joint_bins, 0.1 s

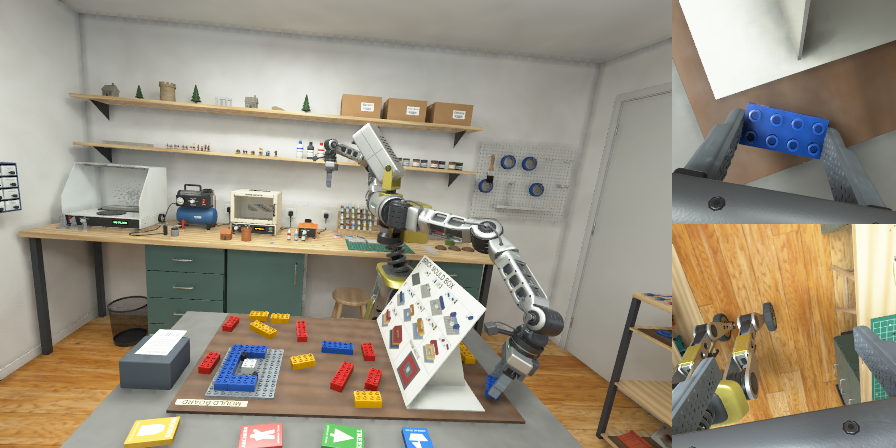R joints 9 127 20 104 -46 105 -156, 297 -358 1283, 0 0 -100, 0 -100 0, 110. L joints 91 137 -129 55 -49 71 -129, -113 649 869, 28 -18 -94, -54 -84 0, 62. Torso joints 467. Base. Camera 373 1304 1379, -8 -98 -18, -100 7 7

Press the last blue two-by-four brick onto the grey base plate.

128 128 128 128 128 128 128 255 121 129 135 124 131 128 134 122 128 128 128 128
